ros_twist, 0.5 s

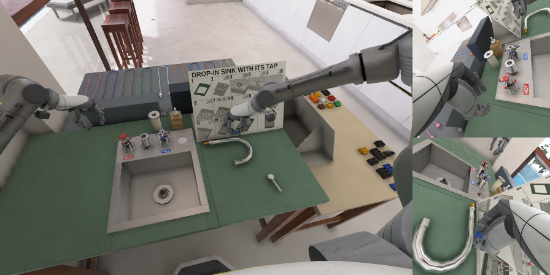R 612 -247 919, 0 -1 -100, 39 92 -1, 13, tips 16 35 134, 26 64 135, 7 65 135, -11 45 61. L 688 301 1002, 0 0 -100, -63 78 1, 28, tips 15 -29 134, 26 -73 135, 7 -73 135, -11 -43 71. Base. Head -12 50. Camera 132 -15 1496, 63 -13 -77, -21 -98 0

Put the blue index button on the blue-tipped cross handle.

right_twist: {linear: {x: 0.038, y: 0.228, z: 0.052}, angular: {x: 0.00, y: -0.01, z: 0.60}}
right_gripper: {position: 0.000}
right_thumb: {thumb_x: 0.000, thumb_y: 0.000, thumb_z: 0.000}
right_index: {index_x: 0.000, index_y: 0.000, index_z: 0.000}
right_middle: {middle_x: 0.000, middle_y: 0.000, middle_z: 0.000}
right_ring: {ring_x: 0.000, ring_y: 0.003, ring_z: 0.000}
left_twist: {linear: {x: 0.000, y: 0.001, z: 0.000}, angular: {x: 0.00, y: 0.00, z: 0.00}}
left_gripper: {position: 0.028}
left_thumb: {thumb_x: 0.000, thumb_y: 0.000, thumb_z: 0.000}
left_index: {index_x: 0.000, index_y: 0.000, index_z: 0.000}
left_middle: {middle_x: 0.000, middle_y: 0.000, middle_z: 0.000}
left_ring: {ring_x: 0.000, ring_y: 0.000, ring_z: 0.000}
cmd_vel: {linear: {x: 0.000, y: 0.000}, angular: {z: 0.000}}
head: {pan: 0.00, tilt: 0.00}
